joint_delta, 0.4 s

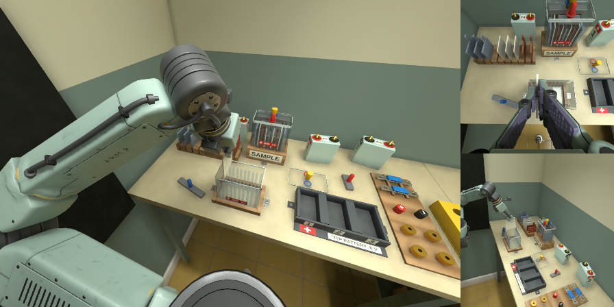R joints -73 96 43 136 -104 -96 132, 582 -6 211, 51 -17 -84, -33 -94 -1, 3. Torso joints 610. Base. Head -2 42. Camera 240 -3 497, 74 -3 -67, -3 -100 0

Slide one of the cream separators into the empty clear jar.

R509492533500509497498497 B500500500
